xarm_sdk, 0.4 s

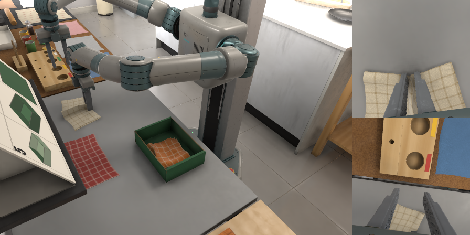R 626 -344 922, -1 0 -100, -100 1 1, 50. L 588 -137 795, 0 0 -100, 1 100 0, 15. Base. Camera 826 875 1549, -45 -63 -64, -83 55 4
right.set_servo_cartesian([626.0, -343.6, 922.1, 179.7, 0.2, -90.4])
right.set_gripper_position(334)
left.set_servo_cartesian([587.8, -137.4, 794.5, -179.9, -0.1, 179.7])
left.set_gripper_position(98)
base.move(0.0, 0.0, 0.0)

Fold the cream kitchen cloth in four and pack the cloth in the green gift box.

right.set_servo_cartesian([626.0, -343.6, 922.2, 179.7, 0.2, -90.4])
left.set_servo_cartesian([587.8, -136.9, 802.5, -179.9, 0.3, 179.6])
left.set_gripper_position(467)
